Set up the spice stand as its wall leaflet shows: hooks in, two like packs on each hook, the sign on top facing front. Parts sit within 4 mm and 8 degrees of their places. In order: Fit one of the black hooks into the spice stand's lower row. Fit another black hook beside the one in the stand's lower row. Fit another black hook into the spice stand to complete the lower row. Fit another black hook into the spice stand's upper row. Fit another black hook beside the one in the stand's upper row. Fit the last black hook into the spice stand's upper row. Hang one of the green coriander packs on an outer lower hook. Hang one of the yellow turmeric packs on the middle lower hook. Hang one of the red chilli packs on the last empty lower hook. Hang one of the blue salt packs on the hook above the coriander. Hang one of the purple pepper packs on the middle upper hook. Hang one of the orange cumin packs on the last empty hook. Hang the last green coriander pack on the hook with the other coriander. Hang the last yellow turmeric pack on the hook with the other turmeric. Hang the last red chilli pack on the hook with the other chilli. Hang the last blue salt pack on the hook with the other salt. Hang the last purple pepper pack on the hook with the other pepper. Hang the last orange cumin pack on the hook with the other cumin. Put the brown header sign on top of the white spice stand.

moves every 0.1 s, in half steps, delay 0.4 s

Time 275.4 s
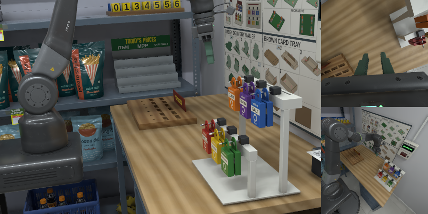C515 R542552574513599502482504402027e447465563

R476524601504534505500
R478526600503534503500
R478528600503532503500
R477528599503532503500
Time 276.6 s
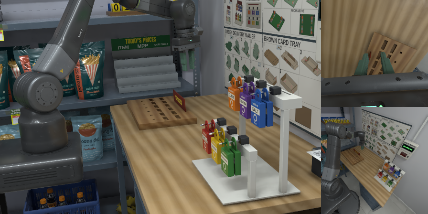C515 R528570642505600500420504441027e452478595

R480546591503522501500
R479550589503522501500
R483556583501518502500
R485562573501516502500
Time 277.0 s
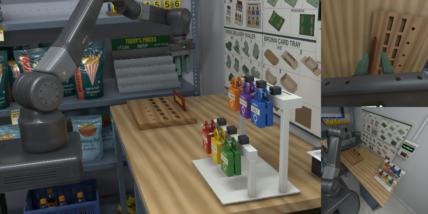C515 R523579664502600500408502460027e455489609

R488556550
R492542526502504499500
R497522508
hold
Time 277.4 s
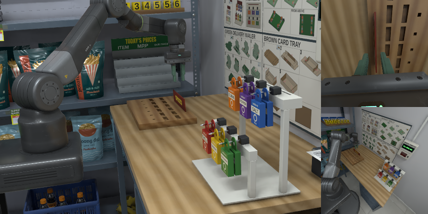C515 R519590684501600499403500475027e456503622

hold
hold
hold
hold
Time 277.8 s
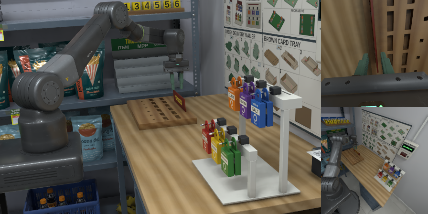C515 R518601692500600500402500480027e457512628

R498496496
hold
R500498496
hold
R498498496
hold
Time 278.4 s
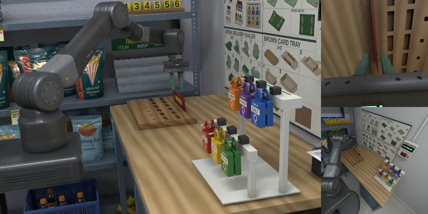C515 R518600691500600500402500480027e457511628

R497506499
R497522499
R497540497
R497552497
R497550497
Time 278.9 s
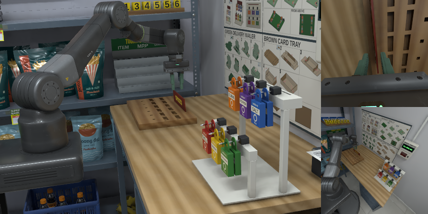C515 R518600691500600500402500480027e457511628

R498540496
R499522498
hold
hold
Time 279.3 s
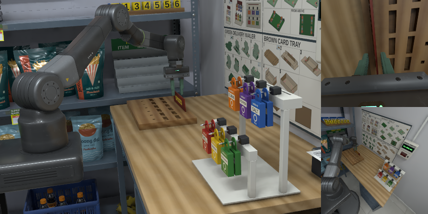C515 R518609691500600500402500480027e458515630

R499498498500500500472
hold
hold
hold
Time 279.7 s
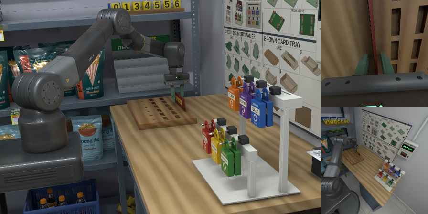C515 R518615691500600500402500480027e458518631

hold
hold
hold
hold
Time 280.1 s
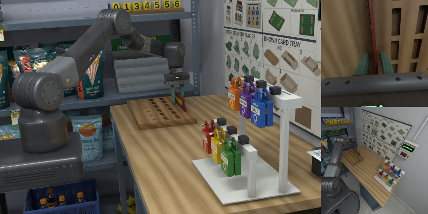C515 R518615691500600500402500480020e458518631

R497478497
R498458496
R499450494
R504452485
R511442462
R518432439
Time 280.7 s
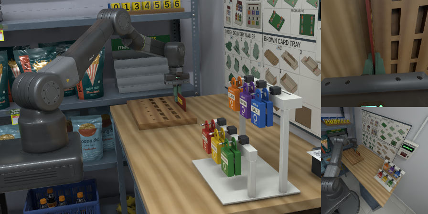C515 R518614691500600500402500480003e458517631

R521428422
R524434414
R527440410
R528442408
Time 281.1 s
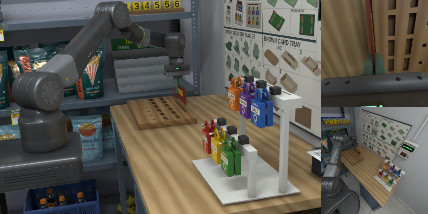C515 R519602687500600500402500480003e457510626

R529444405498500501500
R528448403
R528450403
R528450403
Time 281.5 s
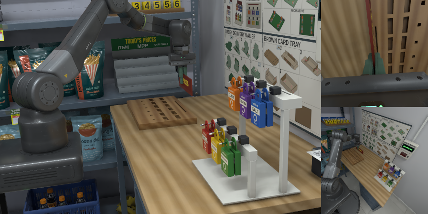C515 R525588670500600500402500480003e458496614

R530452403
R530454403
R530456403
R529458401
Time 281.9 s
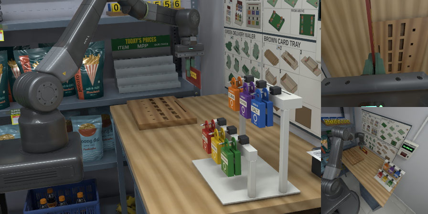C515 R531577649500600500402500480003e459486601

R531458400497500499500
R531458400
R531460400
R531460400
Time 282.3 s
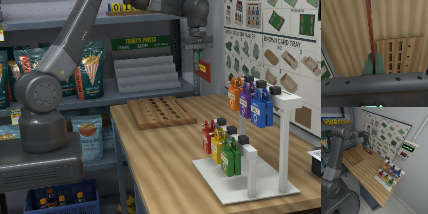C515 R538567628500600500402500480003e459479590

R531464400
R531466400
R530466398
R530466398
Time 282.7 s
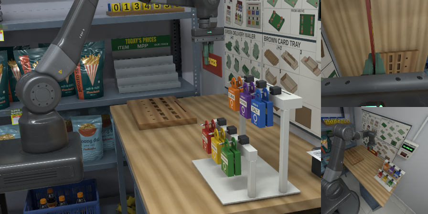C515 R546558606500600499402500480003e460476579

R532470397
R532472397
R532474397497500499500
R530476398
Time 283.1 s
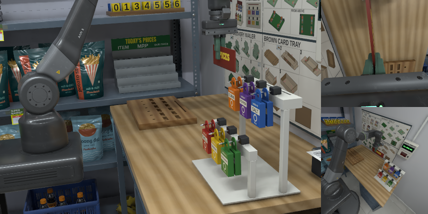C515 R553551584500600499402500480003e463475570

R530480398
R532484397
R533492395
R531500395
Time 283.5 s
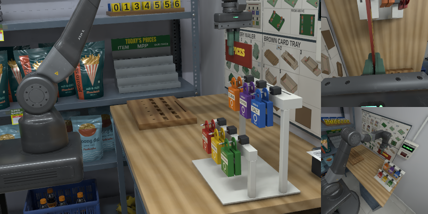C515 R560545562500600498402500480003e468477561

R528516403
R525530416
R516538444
R506538471
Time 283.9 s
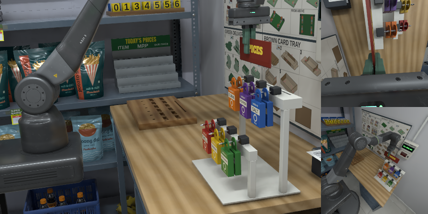C515 R568542539501600498402500480003e475482552

R500524491497502499500
hold
hold
hold
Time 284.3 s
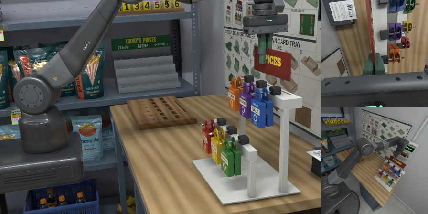C515 R574548521500600498402500480003e483489544

hold
R498498501
hold
R497504503
